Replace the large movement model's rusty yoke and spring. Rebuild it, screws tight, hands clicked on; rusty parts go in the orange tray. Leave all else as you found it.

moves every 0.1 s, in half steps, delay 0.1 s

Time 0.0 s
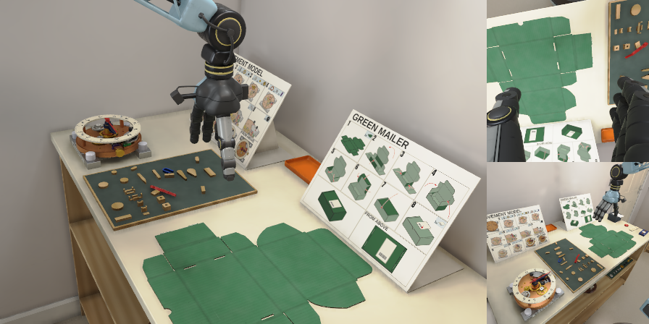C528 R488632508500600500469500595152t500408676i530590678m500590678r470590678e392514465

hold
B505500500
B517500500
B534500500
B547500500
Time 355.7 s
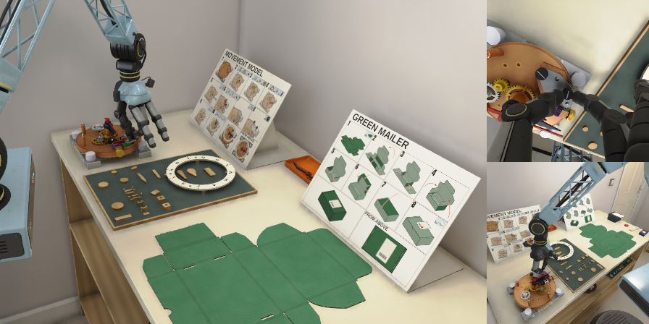C528 R417678628500600501569500428012t500482675i530608670m500517678r470611668e394528548

R502498501500552500500t500502499i500503498m500497499r500502498
R502498501501518498500t500499500i500506496m500501500r500506496
hold
Rt500499500
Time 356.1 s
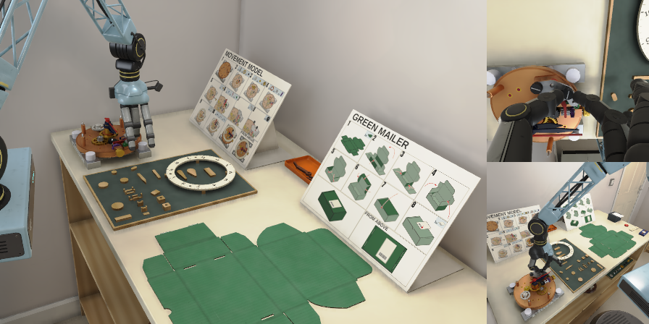C528 R417678628500600501541501409015t500481676i530609669m500519678r470611667e391527549

R502500501500498500500t500499500m500500499
Rt500496500m500503500
Rt500495500m500504500
Rm500503500
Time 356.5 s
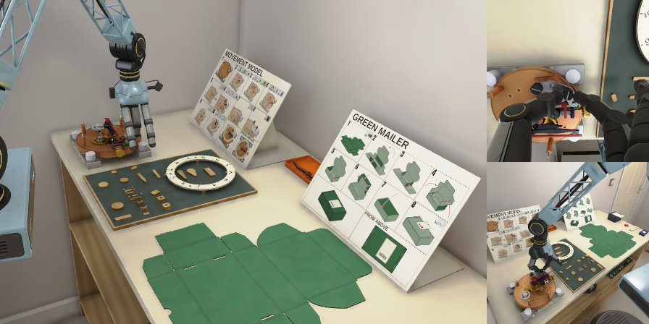C528 R417678628500600501542501409018t500478676i530611668m500520678r470613667e392528549

Rt500498500i500506496r500505496
Ri500510493r500508493
R500498500500480500500i500511492r500509492
R498498499500442500500i500508493r500508494
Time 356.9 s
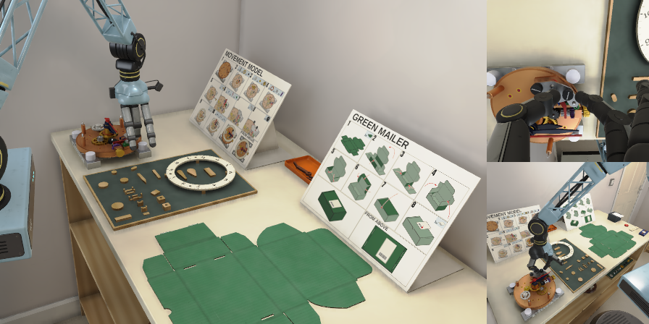C528 R417678628500600501543501410023t500475676i530618663m500522678r470618663e392528549

R498500499500408500500
R499502497500394500500i500503497r500503498
R499500497500392500500i500503497
R499500497500392500500i500503497
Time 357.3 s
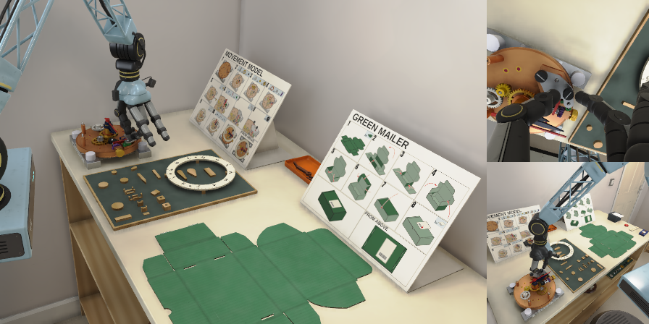C528 R417678628500600501588500452024t500475676i530620661m500522678r470625657e400528546

R501500498500392500500t500501500i500505496m500499500e551510483
R501500498500392500500t500504500m500495500
R501500498500394500500t500505500
R501500498500420500500m500495500
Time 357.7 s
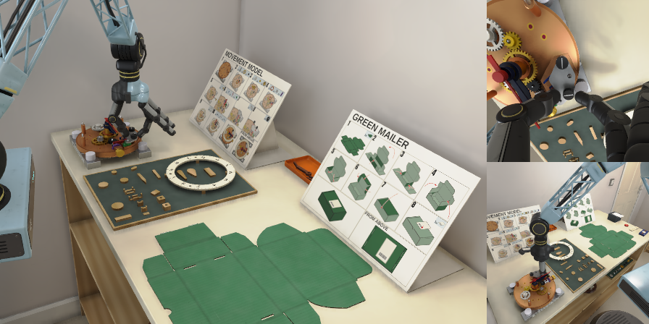C528 R417678628500600501597499526020t500477676i530622660m500520678r470625657e409530542

R500502500500460500500t500505500m500499500
R498502499500516500500t500504500m500500499e499502502
R498502499500568500500t500501500m500498499
R498502499500600500500t500506497i500499500m500486495r500498502
